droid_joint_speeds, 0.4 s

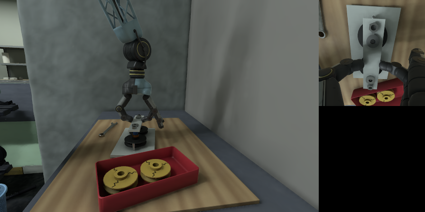R joints -15 40 9 109 -12 31 40, 639 234 104, 0 0 -100, 99 -14 0, 33, tips 0 -29 159, 30 102 174, 0 26 160, -30 97 176. Torso joints 541. Camera 629 -373 299, 16 96 -21, 99 -16 2

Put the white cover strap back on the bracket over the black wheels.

[-0.02, 0.06, -0.02, -0.01, -0.01, -0.05, 0.01, 0.88, 0.000, -0.018, 0.011, 0.000, -0.007, 0.006, 0.000, 0.027, 0.018, 0.000, 0.000, 0.000, 0.000]
